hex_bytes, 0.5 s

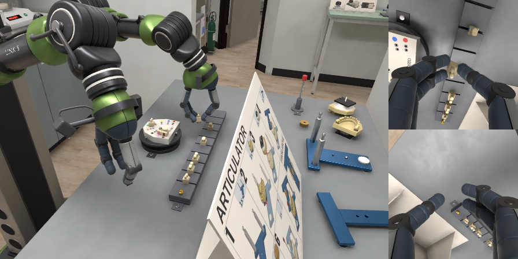R -119 337 384, -1 100 1, -62 -1 78, 23, tips 0 -21 146, 12 20 147, -12 20 146. L 22 406 698, 0 100 0, 99 0 -13, 9, tips 0 13 145, 12 -13 147, -12 -14 147. Base. Camera 500, 1 54 84, 100 -2 0

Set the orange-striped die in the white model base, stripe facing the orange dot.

8028047FE800800800D0E80080080080080080080080080079C3EA75F80D80B393FFF800800800800800800800800800800800800
